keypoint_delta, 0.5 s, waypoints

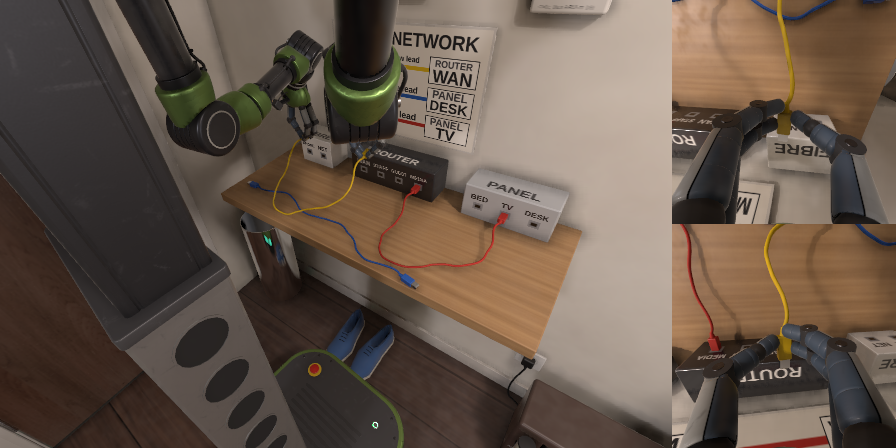R 33 454 805, -9 99 5, -83 -11 55, 6, tips 0 -13 143, 12 6 145, -12 14 146. L -135 454 937, 7 99 -8, -73 10 67, 8, tips 0 15 144, 12 -8 146, -12 -13 146. Base. Camera 1419, -6 65 75, 100 9 0

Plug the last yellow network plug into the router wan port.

R501556500494499504504500497t500510496i500494497m500490496 L500556499507499495495500506t500488496i500510496m500510496 B500500500
